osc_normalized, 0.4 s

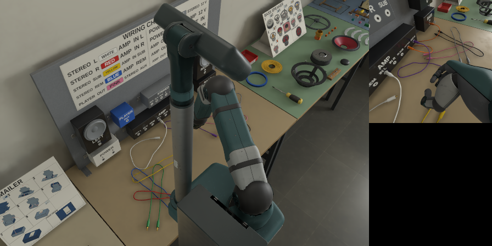R 303 536 108, -41 46 -78, 90 4 -44, 11, tips 18 29 107, 17 66 108, 7 44 74. Base. Camera -379 -156 1326, 45 45 -77, 71 -71 0

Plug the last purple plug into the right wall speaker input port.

[0.418, -0.364, -0.051, 0.113, -0.464, 0.253, 0.77, 0.000, 0.000, 0.000, 0.000, 0.000, 0.000, 0.000, 0.000, 0.000, 0.000, 0.000, 0.000]
